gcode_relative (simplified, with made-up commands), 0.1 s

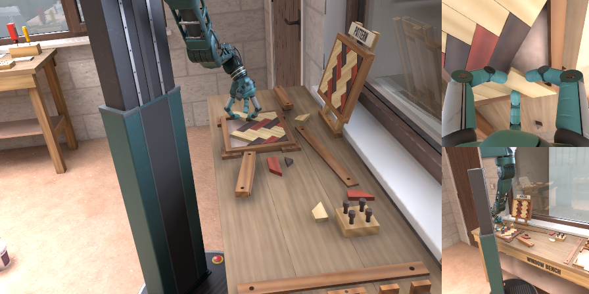R -29 387 840, -1 0 -100, -100 5 1, 36, tips 0 -24 135, 24 14 137, -23 13 137. Base. Camera 797 -717 1479, -57 66 -48, 78 61 -10

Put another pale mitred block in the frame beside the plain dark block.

G91 G1 X0.2 Y0.0 Z-2.3 A0.0 B0.0 C0.0 S20.8
